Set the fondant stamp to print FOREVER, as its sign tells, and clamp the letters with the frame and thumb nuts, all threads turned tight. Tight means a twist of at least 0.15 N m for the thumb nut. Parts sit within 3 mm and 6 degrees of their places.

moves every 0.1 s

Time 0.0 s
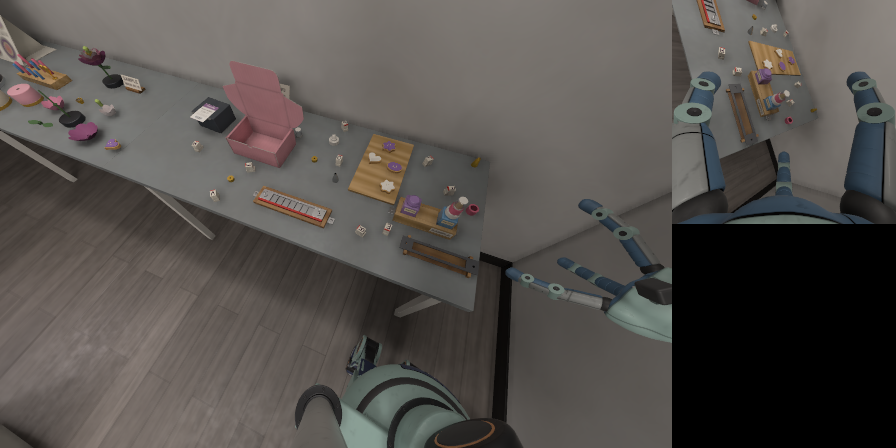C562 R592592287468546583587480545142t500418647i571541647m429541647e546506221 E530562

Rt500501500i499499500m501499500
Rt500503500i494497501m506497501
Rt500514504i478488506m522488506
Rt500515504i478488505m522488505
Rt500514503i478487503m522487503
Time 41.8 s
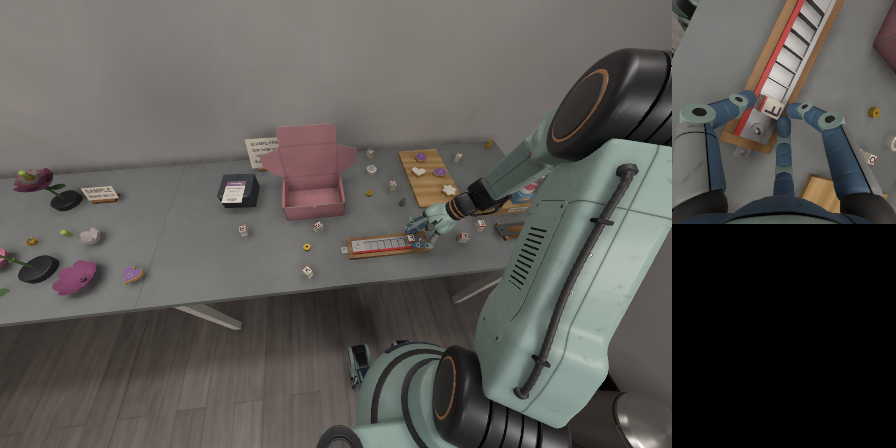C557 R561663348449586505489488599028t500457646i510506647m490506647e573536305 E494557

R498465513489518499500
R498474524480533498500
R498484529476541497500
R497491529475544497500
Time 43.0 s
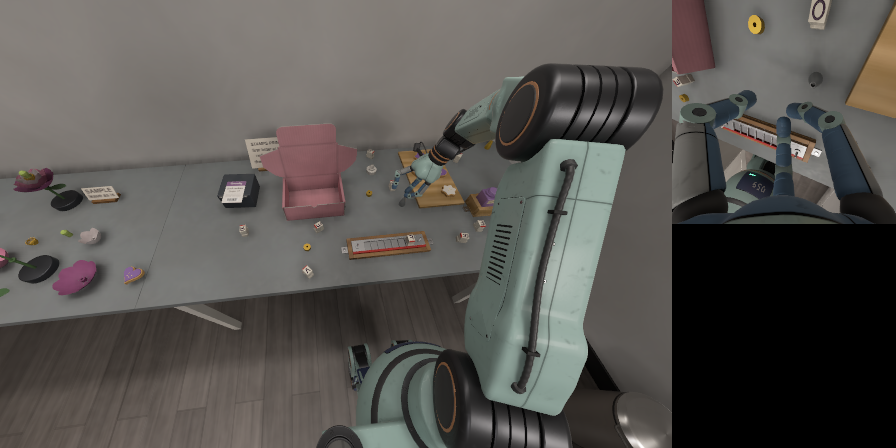C557 R558651383466594499588531465028t500457646i510506647m490505647e564542313 E494557

R497501528483547494500
R498502528484547494500
R497503529485547494500
R497505529486545494500
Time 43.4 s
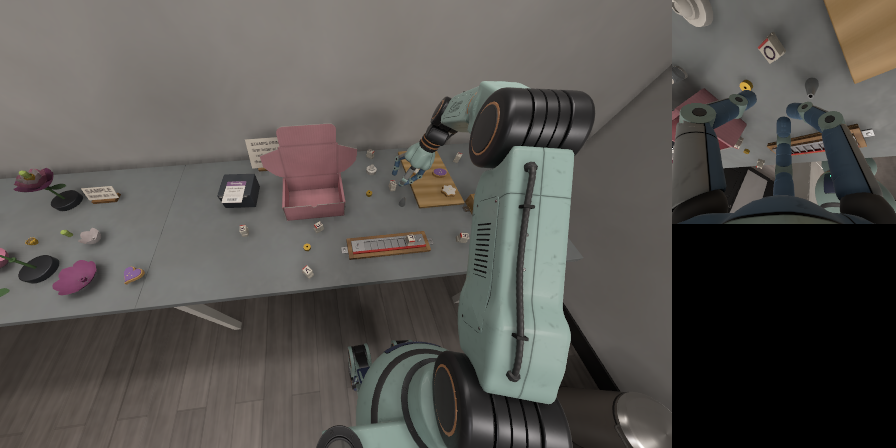C557 R557652396473596496543509410028t500457646i510506647m490505647e562551320 E494557

R497511528490534495500
R498515525495522497500
R499511515498511498500
hold
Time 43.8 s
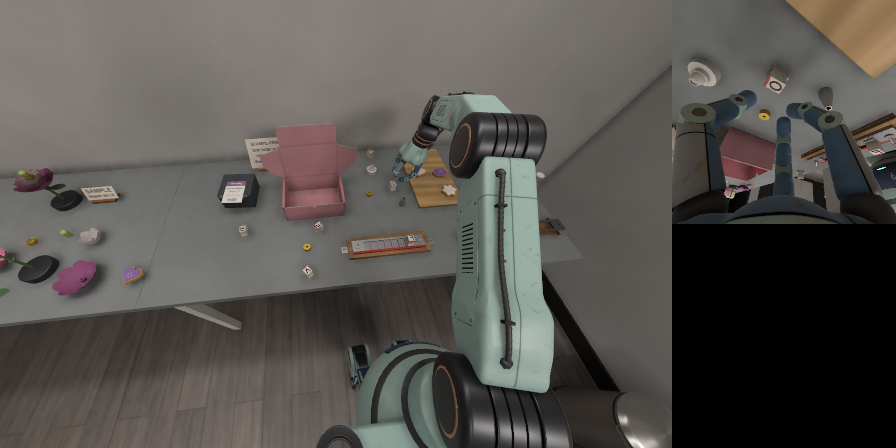C557 R556657404476597495516499401028t500457646i510506647m490505647e561563327 E494557

hold
hold
hold
hold
hold
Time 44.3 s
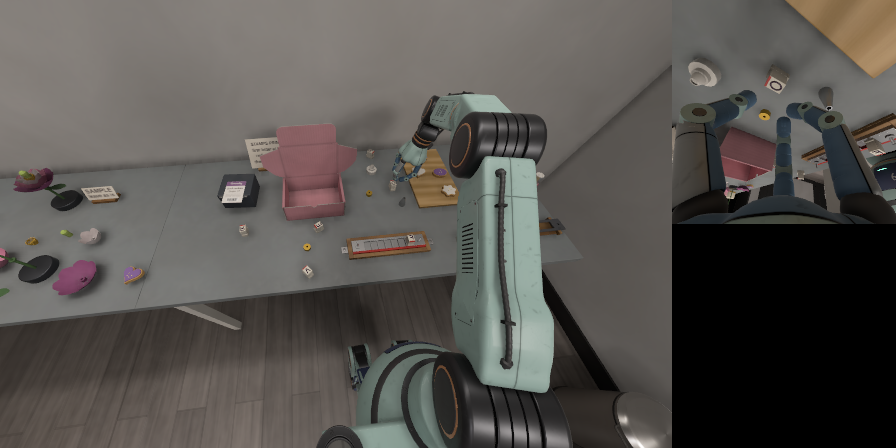C557 R556657404476597496516500401028t500457646i510506647m490505647e561563327 E494557

R499512501500501501500
R497524502
R498526501500501500500
R499521501
